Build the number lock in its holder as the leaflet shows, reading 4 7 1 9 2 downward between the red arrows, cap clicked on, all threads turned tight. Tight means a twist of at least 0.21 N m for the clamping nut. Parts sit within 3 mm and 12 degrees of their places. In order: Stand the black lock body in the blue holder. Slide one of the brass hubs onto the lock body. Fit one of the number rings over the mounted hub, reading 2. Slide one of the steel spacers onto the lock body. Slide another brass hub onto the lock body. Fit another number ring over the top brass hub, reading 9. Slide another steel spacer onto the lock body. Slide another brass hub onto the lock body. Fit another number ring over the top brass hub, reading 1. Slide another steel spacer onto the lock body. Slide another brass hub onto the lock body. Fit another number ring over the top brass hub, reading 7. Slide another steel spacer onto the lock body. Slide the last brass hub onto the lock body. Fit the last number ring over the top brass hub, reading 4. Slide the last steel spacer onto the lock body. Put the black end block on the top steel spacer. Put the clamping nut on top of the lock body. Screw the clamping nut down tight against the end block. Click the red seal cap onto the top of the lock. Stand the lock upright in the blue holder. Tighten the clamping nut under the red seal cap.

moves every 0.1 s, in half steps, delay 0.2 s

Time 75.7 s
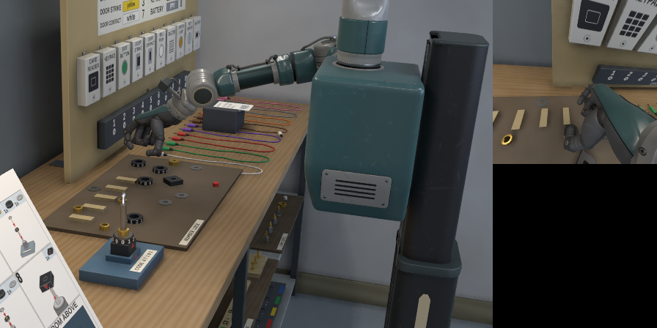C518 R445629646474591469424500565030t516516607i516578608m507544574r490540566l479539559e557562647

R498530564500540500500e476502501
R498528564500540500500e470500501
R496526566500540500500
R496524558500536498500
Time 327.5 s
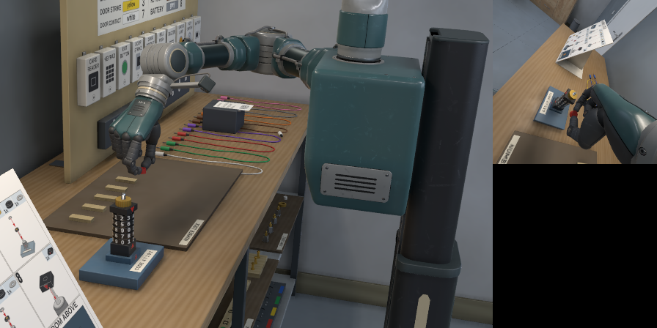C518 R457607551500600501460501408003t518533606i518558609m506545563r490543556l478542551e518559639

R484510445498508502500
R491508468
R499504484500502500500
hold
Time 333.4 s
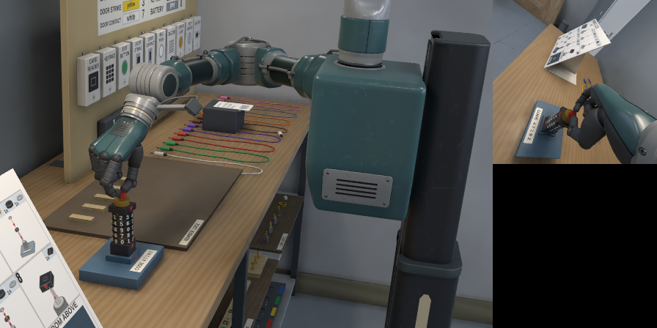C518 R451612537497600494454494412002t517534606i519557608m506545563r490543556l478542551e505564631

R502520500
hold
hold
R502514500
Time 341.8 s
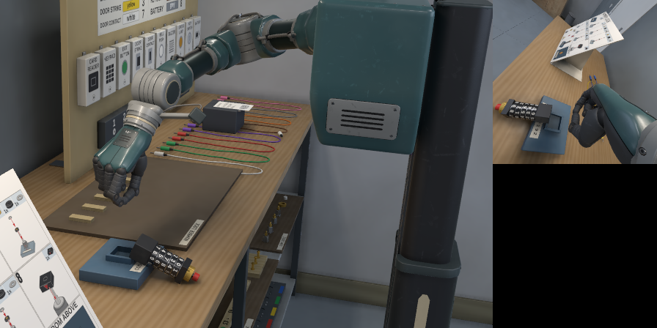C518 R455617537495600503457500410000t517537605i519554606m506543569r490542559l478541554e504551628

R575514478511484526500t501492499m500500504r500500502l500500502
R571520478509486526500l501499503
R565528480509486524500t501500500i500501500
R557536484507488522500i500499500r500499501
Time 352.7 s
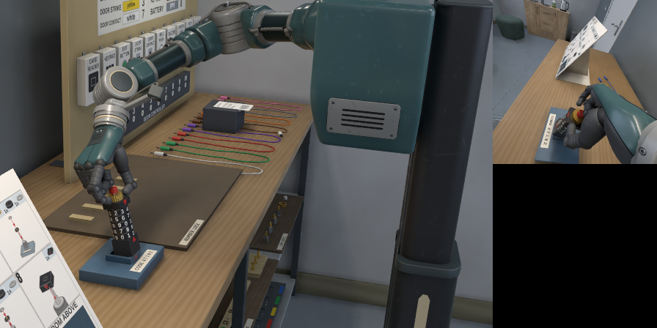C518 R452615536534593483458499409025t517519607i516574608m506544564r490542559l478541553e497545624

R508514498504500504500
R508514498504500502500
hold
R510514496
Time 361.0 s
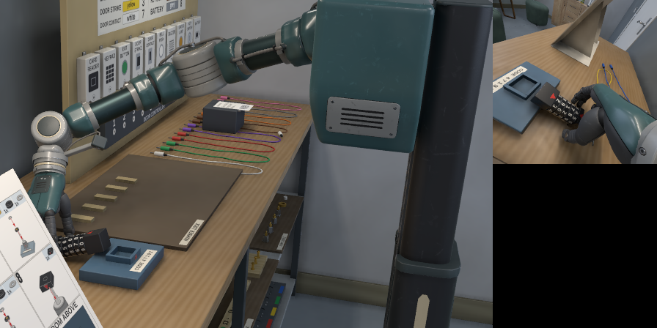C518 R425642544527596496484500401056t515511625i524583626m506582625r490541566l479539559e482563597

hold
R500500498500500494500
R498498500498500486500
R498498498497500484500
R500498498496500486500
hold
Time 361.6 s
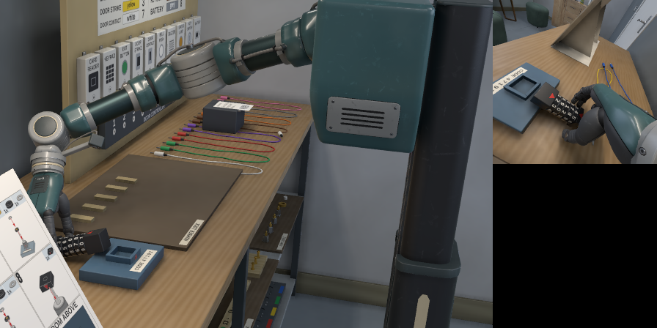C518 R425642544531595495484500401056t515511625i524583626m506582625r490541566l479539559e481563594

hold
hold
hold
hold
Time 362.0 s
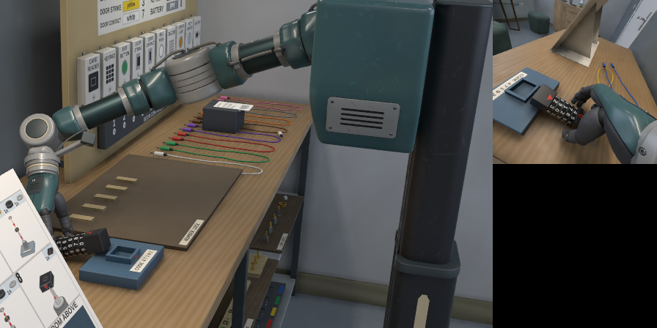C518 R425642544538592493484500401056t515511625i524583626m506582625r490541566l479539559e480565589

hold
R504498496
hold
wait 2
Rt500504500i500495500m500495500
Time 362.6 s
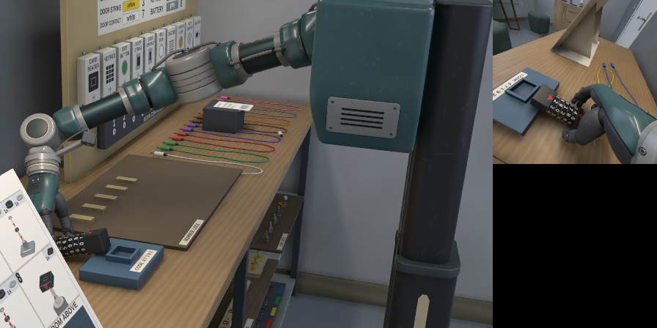C518 R425642544537593494484500401056t515511625i524583626m506582625r490541566l479539559e480564589

hold
Rt500504500i500495500m500495500
Rt500504500i500495500m500495500
Rt500504500i500494500m500495500
Rt500504500i500494500m500495500
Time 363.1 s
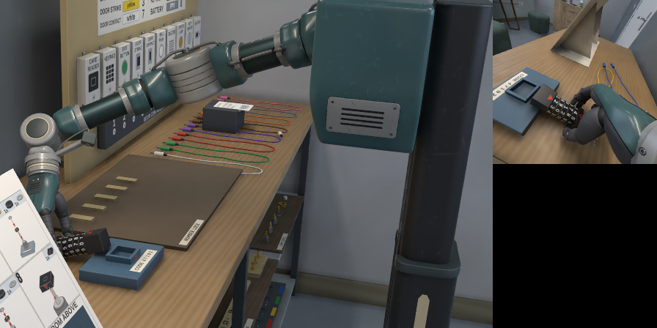C518 R425642544537593494484500401048t515515625i524578626m506578625r490541566l479539559e480564589

Rt500505500i500494500m500495500
Rt500505500i500494500m500495500
Rt500505500i500499500m500495500
Rt500508499i499495499m500496499
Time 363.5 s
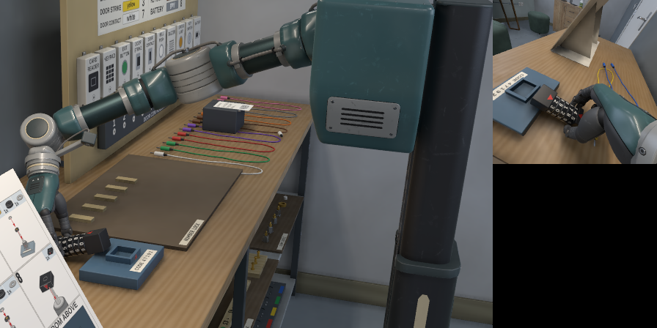C518 R425642544537593494483500401036t515520625i524571626m506571625r490541566l479539559e480564589

Rt502524493i498487496m500490495r500500497l500501498
Rt503537485i498479493m499483492l501500497
Rt504540483i498477492m499481492r500500497l501500497
Rt504540483i497476492m499480492r500500497l501501498
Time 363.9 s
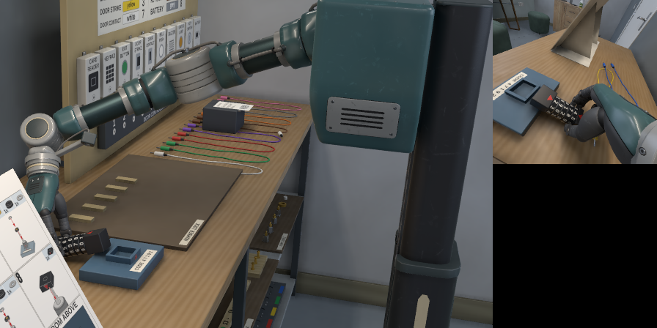C518 R425642544537593494484500401032t515523625i523570626m506569625r490541566l479539559e480564589

Rr500500497l500500498
Rr500500497l500500498
Rt505540483r500500497l500500498
R502496498
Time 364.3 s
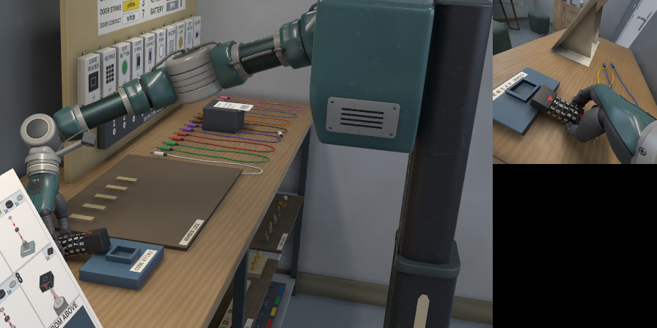C518 R425642544537593494483500401030t515524624i523569626m506568625r490541561l479540555e480564589

R502490500502500506500r500501497l500501498
R502482500504500514500
R504474500503500520500e512472552
R504470498503502522500t505543481i498474491m500480492r499501499l500501499
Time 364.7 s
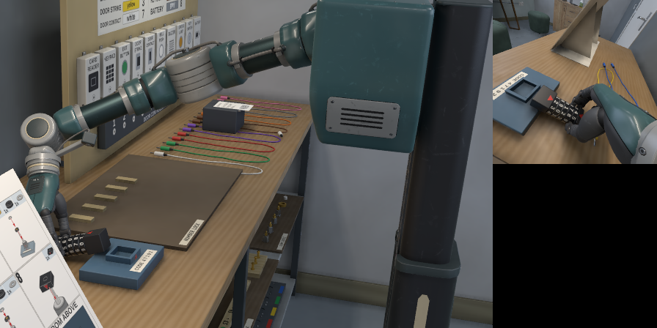C518 R425642544536593494484500401030t516524624i523569626m506568625r491541559l478540553e480564591

R506466498505502524500
R508466498505502528500r499501499
R508462498505502532500r500501499
R510460496507502534500t506545480i495477492
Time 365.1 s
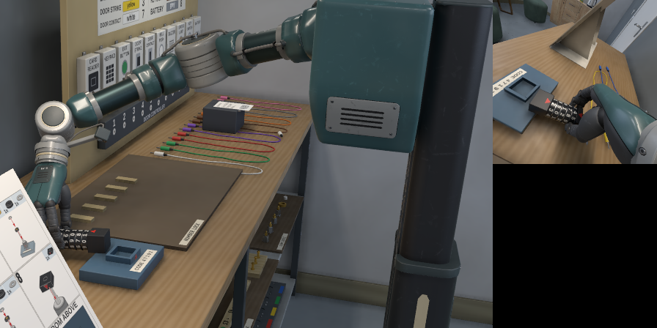C518 R425636545518598498483501401031t515522625i526567626m507569626r490542557l477541551e485556606

R512458494507502532500
R512464494505502528500
R508476496501502516500
R504488496500500506500
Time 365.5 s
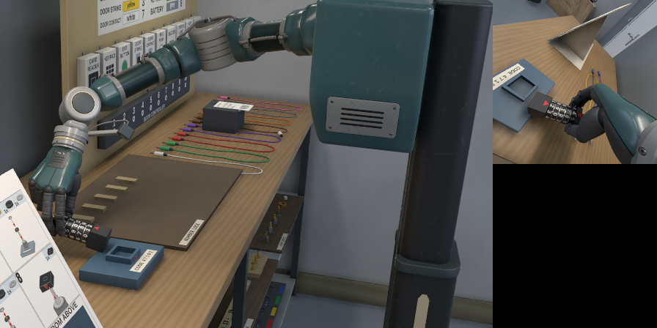C518 R425630545496600502481501402031t515522625i524567626m508568625r490542556l477541551e489551614

hold
Rt506547480i496474490m498476490
hold
hold
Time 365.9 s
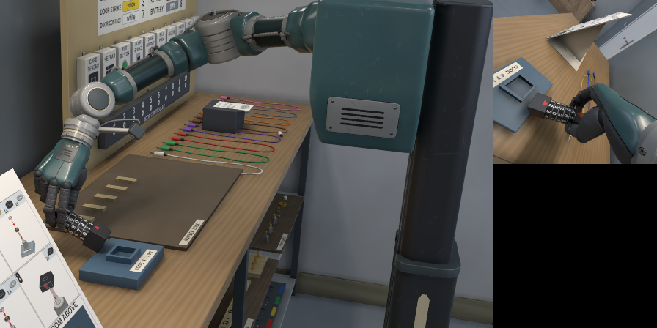C518 R426627544488599502481500402028t515523624i524568626m507565625r490543556l477541551e491548617

hold
hold
hold
hold
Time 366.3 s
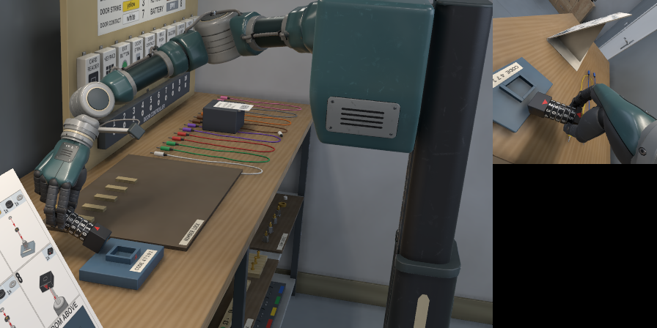C518 R426627544488599502481500402030t517522625i523567626m508567625r490543556l477541551e491549617

Rt503548479m497477490
hold
hold
hold
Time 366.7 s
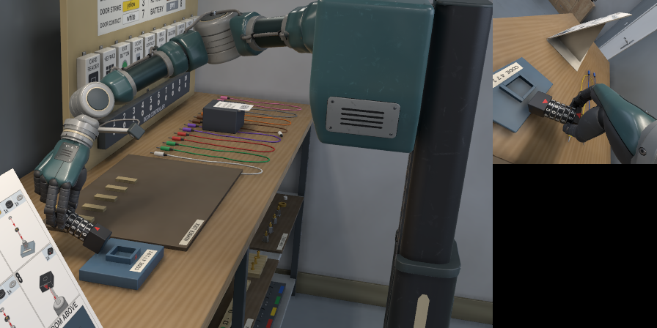C518 R426628544488599502481500402031t518521625i523567626m508567625r490543556l477541551e491549617

hold
hold
hold
hold
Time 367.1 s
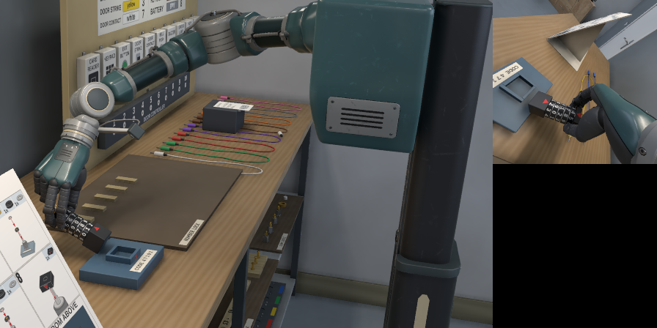C518 R426628544488599502481500402030t517521625i523567626m507567626r490543556l477541551e491549617

R508490496504502512500
R518484497507502524500t502549479i498475491e509468518
R526478495507502532500e511454522
R528478495507500532500e515462522
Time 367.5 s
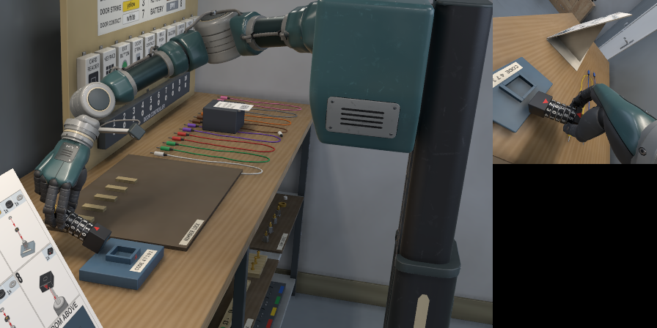C518 R426627544483598504480500402030t517521625i523567626m507566625r490543556l477541551e492545619

R530480491507500532500e525500525
R530484491507500532500t504549478m498475489e539540529
R532486491507500532500e547560530
R530486493509500534500e547562524
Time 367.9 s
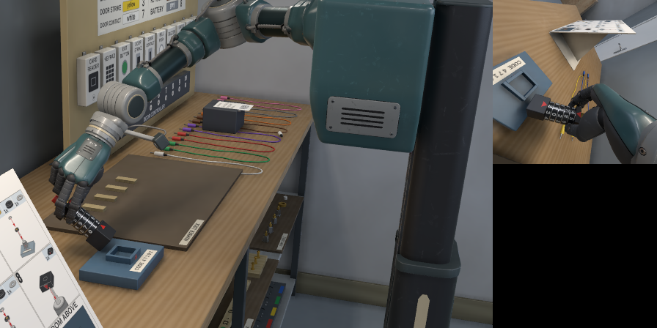C518 R429623544462592509479501402031t514521625i526566626m507568626r490543556l477541551e495542623

R528482491509502534500e545560517
R528480489509502534500e544556513
R530476487507500532500t507549478i494475491e540548509
R532478489507500530500e538542507
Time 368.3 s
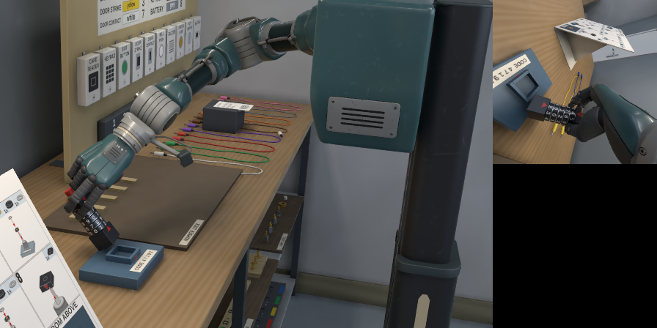C518 R434620543441580514478501402031t514521625i526566626m505568626r490543556l477541551e505555628

R532480487509500530500e534540503
R532484487509500530500i496473490e534542499
R534488485507500530500e534542497
R536494485507500528500
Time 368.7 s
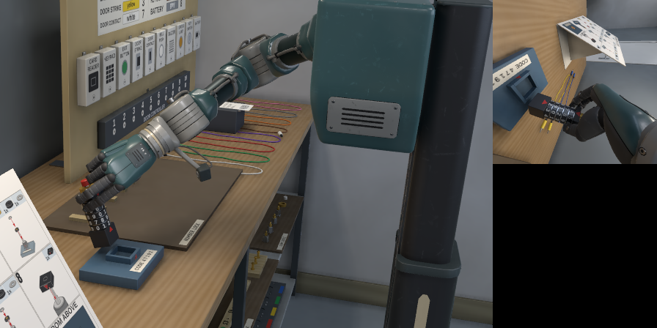C518 R439615541425564518477500403031t518522625i523568627m504567626r490543556l477541551e513565629

R537496483507500528500t500548478
R537498483507500528500
R536500485507502526500
R532498487507500524500
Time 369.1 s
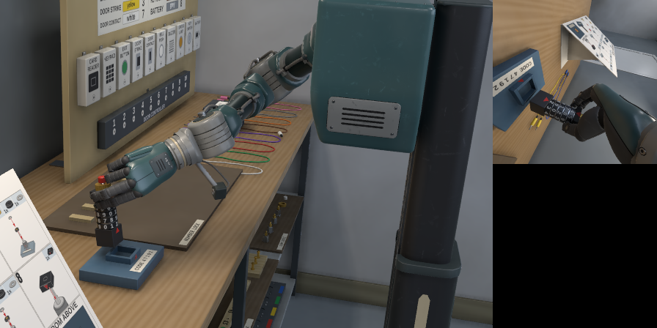C518 R446613539414546520477500403030t520522625i521568627m504566626r490543556l477541551e520574628

R522498491505500516500t498548478i499472489
R510498494504500508500
hold
hold
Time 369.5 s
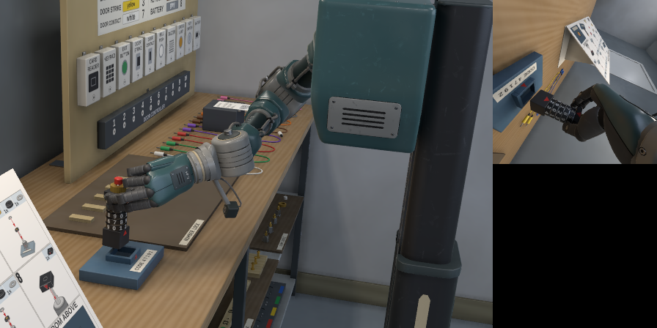C518 R452612537408531522476500403030t519522625i522568627m504566626r490543556l477541551e527581626

Rt500548479i497474491
hold
hold
hold
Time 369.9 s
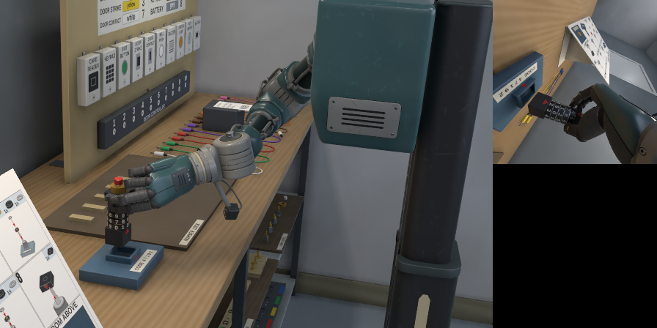C518 R452612537407530523476500403030t516522625i524567627m505567626r490543556l477541551e527581626

hold
hold
Rt504548479
hold
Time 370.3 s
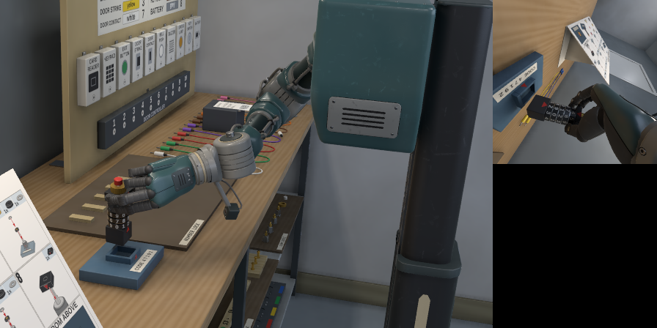C518 R452612537407530523476500403030t514522625i525566627m505568627r490543556l477541551e527581626

R502498498498500500500
R504498498496498500500
R506500498496498500500t505549478i495475490
R506500498494496500500
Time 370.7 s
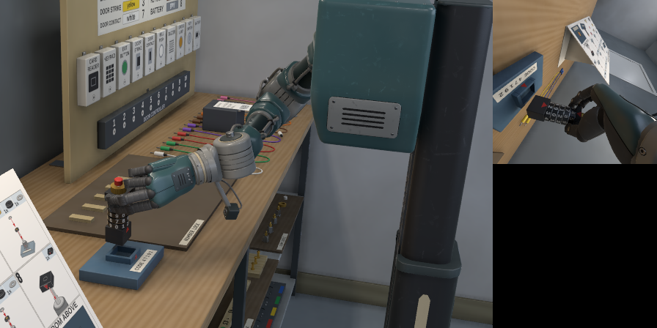C518 R452612537407530523476500403030t514522625i525566627m505568627r490543556l477541551e527581626

R508502496492496500500
R508502496490494498500
R508502498490494498500
R506502500490496500500e512492510
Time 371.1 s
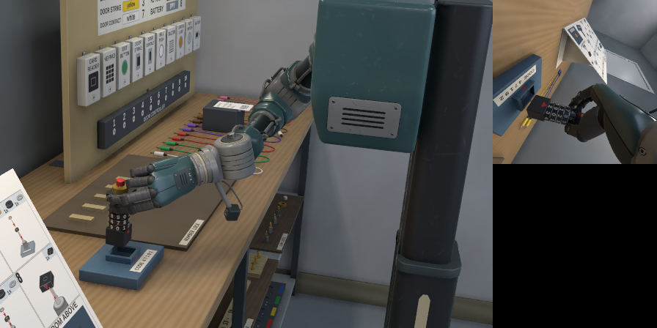C518 R452613537407531519479495402030t514522625i525566627m505568627r490543556l477541551e529581627

R508502498492496500500
R506502496492496498500
hold
R504500498496498500500
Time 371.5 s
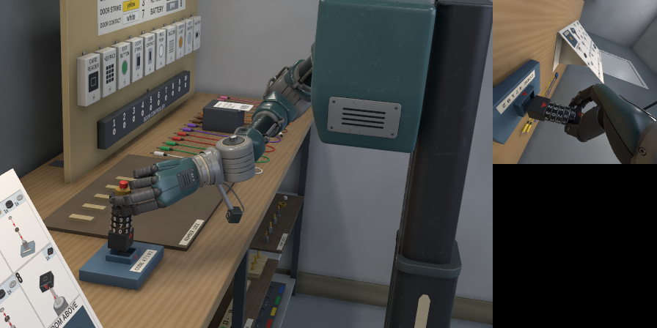C518 R454614536407533513483488402030t514522625i525566627m505568627r490543556l477541551e532580629

Rt506548478
hold
hold
hold
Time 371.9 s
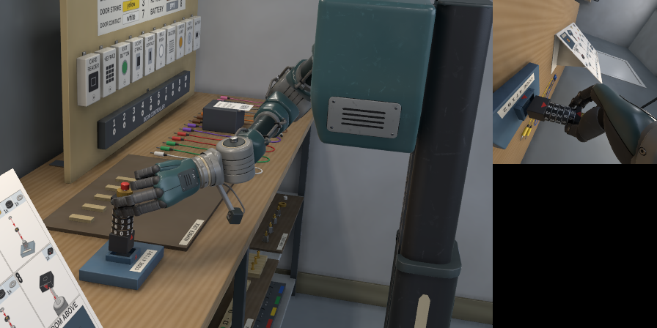C518 R454614536407534510484485402030t514522625i525566627m505567627r490543556l477541551e533580629

R504498498502500500500
hold
R506500498
R506500496502500500500
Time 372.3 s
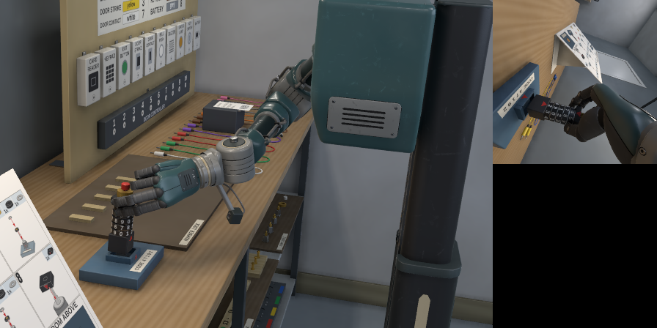C518 R454614536407534511484486402030t516522625i525566627m505567627r490543556l477541551e533580629

hold
R502500496
R502502498
hold
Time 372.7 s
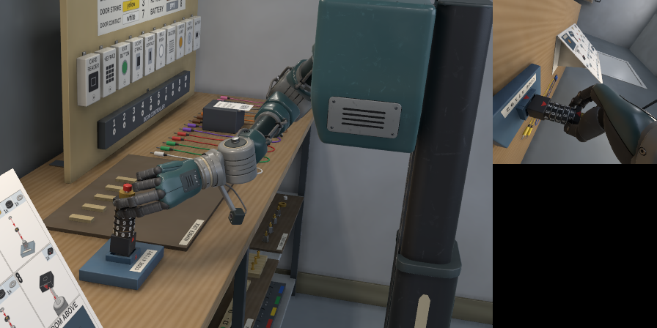C518 R455615536407534511484487402030t516522625i525567627m505567627r490543556l477541551e533580629

hold
R504500498
hold
R504500498
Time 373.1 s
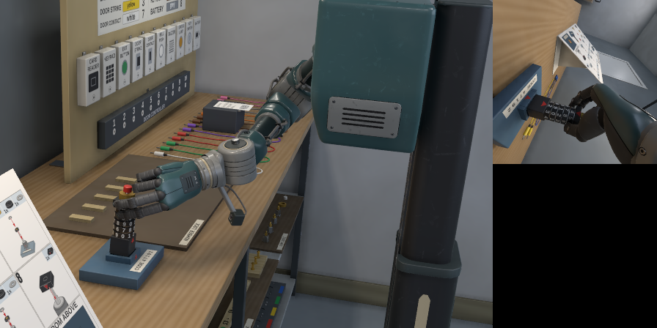C518 R455615536407534511484487402030t516522625i525567627m505567627r490543556l477541551e533581629

R502500496
R502502496
hold
hold
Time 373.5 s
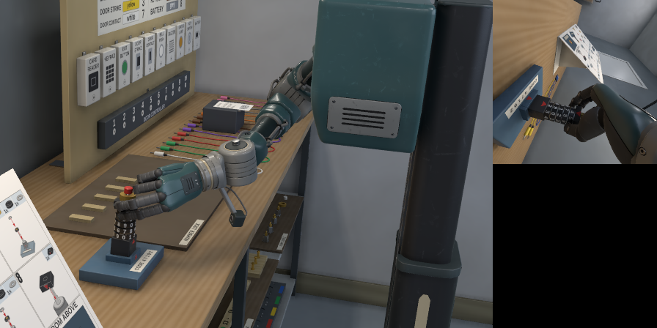C518 R455616536407534511484487402030t516522625i525566627m505567627r490543556l477541551e534581629

hold
R500498498500500498500
R500500498500500496500
R498502498500500496500
R498502498500500496500
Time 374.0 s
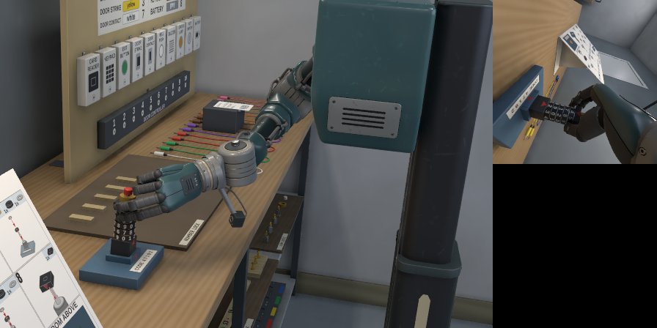C518 R455617536407536511483487402030t516522625i525567627m504567627r490543556l477541551e533581629

R498502498500500496500
hold
R500500498500500498500i495473489
R500500498
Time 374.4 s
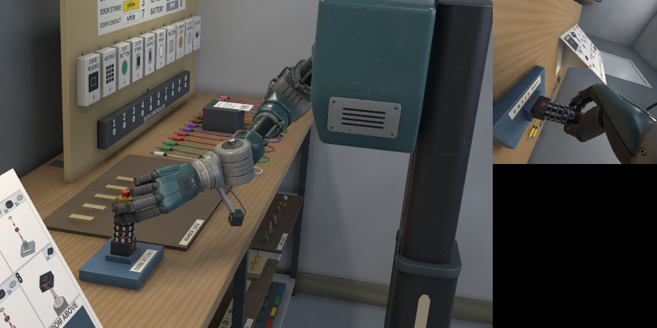C518 R454618536408538511483487402030t516522625i525567627m504567627r490543556l477541551e532580629

R500500498500500498500
hold
hold
hold
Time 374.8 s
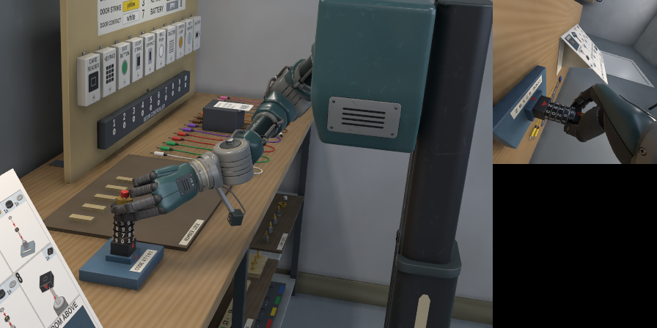C518 R454618537409539511483488402030t516522625i519567626m504567627r490543556l477541551e532580629

R502498496t502527493i501485496m501487495l501500500
Rt501500500i501500500m500499500l500500501
Rt500499500i499501500m500501500l500500501
Rt500499500i499502500m499502500l501500500
R502500498t500499500i499502500m499503500l500500499
Rt500498500i499502500m499503500
Rt500496499i501506499m501507499r500499504l501499503
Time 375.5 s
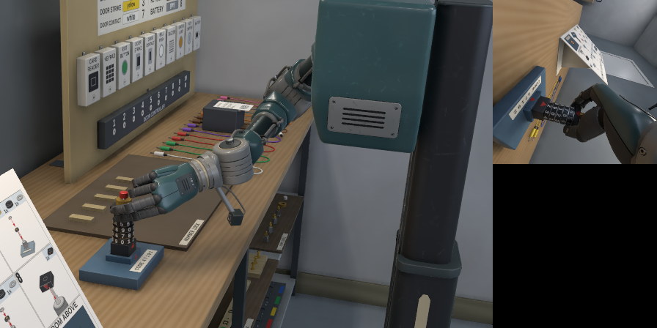C518 R454618536409539511483487402035t516519626i520569627m504568627r490543556l476541552e532580629

Rt499493499i502510499m502511499r500499505l502498505
Rt499490499i503514499m502514499r500498507l501498505
Rt500491499i503512499m501512499r500500504l501500503
Rt500494500r500500503l501501503
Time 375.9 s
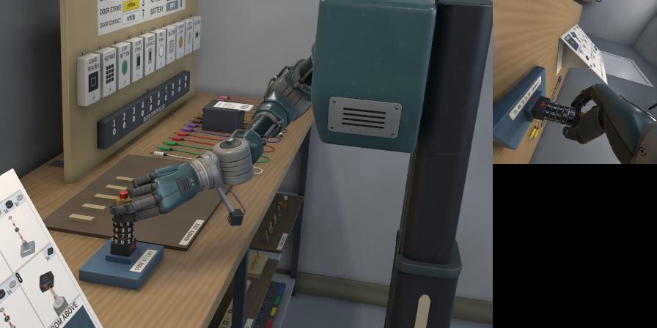C518 R454618536409539511483487402050t515513625i521578626m505578626r490542560l478540555e532580629

Rm501502500r500500502l501500502
hold
Rr500500502l500499501
Rt500501500r500499501
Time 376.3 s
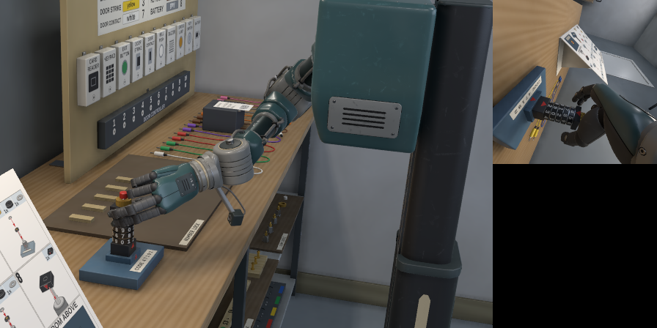C518 R454618536409539511483487402067t515506625i523587625m506587625r490541564l479539558e532580629

Rr500499501
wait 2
R502492496498500492500
R500486496497502484500
R500480498497502480500
R500480498497502478500
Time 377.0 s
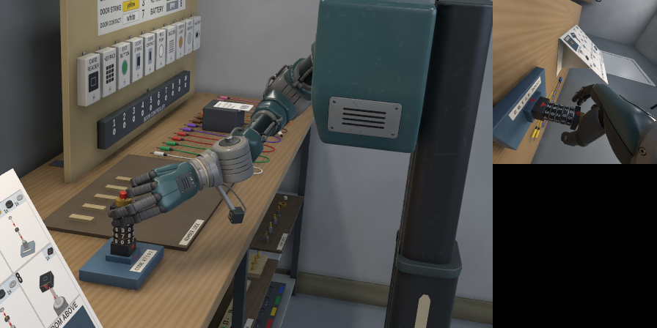C518 R454617536410543511482487402066t515506625i523587625m507587626r490540566l478539559e531579629

R500476498495502474500
R500476498495502470500
R498472498495502468500
R498472498495504468500
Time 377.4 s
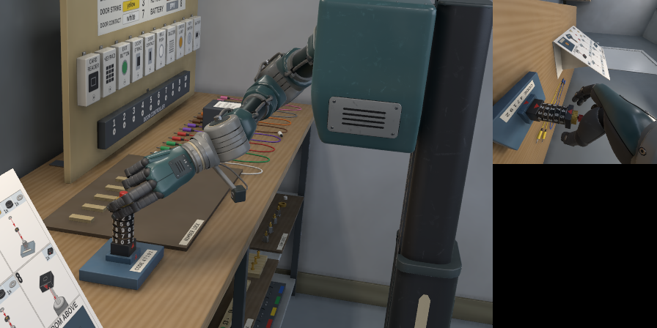C518 R454614536419558511478487403066t515506625i523587625m507587626r490540566l478539559e525573631

R500472498495504466500
R500472498495502466500
R498472498493502464500
R498472498493504464500
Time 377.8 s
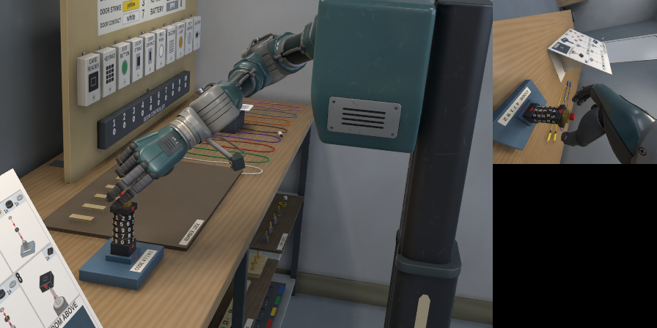C518 R454609537435576510474490404066t515506625i523587625m507587626r490540566l478539559e517563632

R496472498493504464500
R498474498495502466500
R496474498495502466500
R498474498493504466500
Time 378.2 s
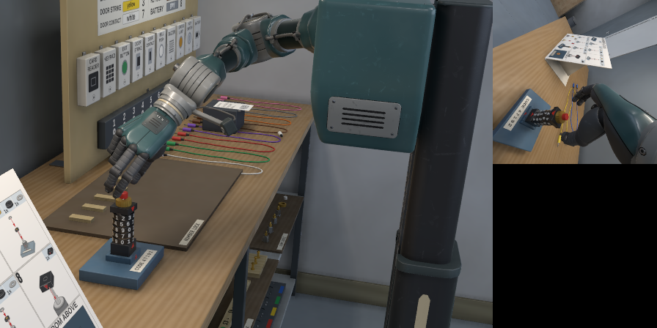C518 R454604537456590507469492405066t515506625i523587625m507587626r490540566l478539559e510551632

R496476498493504468500
R498478498495502470500
R498480498495502472500e486472494
R498482498495502474500e488478494
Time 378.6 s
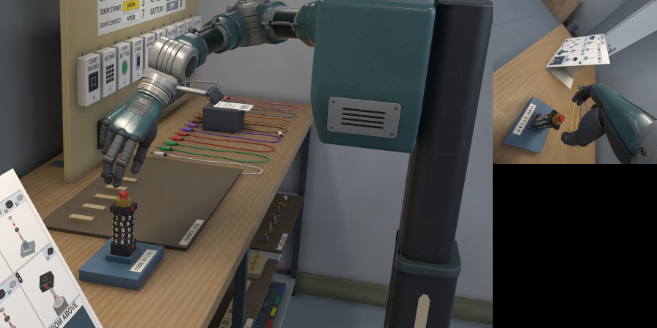C518 R454600537479598504466496406066t515506625i523587625m507587626r490540566l478539559e506542631

R498484498497502478500
R498484498497502482500
R500490498498502488500
hold
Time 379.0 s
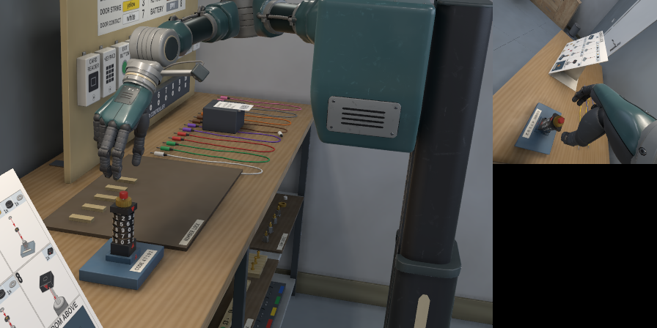C518 R454597537496600501465499406066t515506625i523587625m507587626r490540566l478539559e503537630

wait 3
R502502496
hold
hold
R502500498
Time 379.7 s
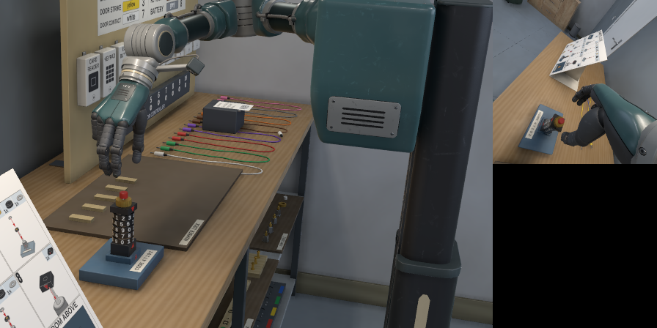C518 R454596537500600500464500407066t515506625i523587625m507587626r490540566l478539559e503537629

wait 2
Rt500499500i500501501
Rt500496500i498506501m499488496
Rt500489500i495512500m498469482
Rt500485499i493514498m499463464
Rt500486498i494511497m501473461
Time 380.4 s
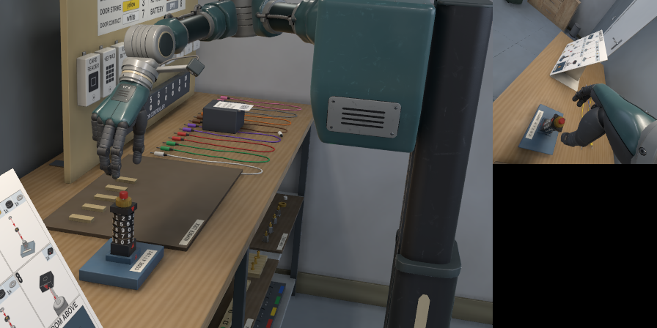C518 R454596537500600500464500407067t515504625i522592626m506579623r490540566l478539559e503537629

Rm501488473
hold
Rt500499500i500501500m500498493
Rm500500495
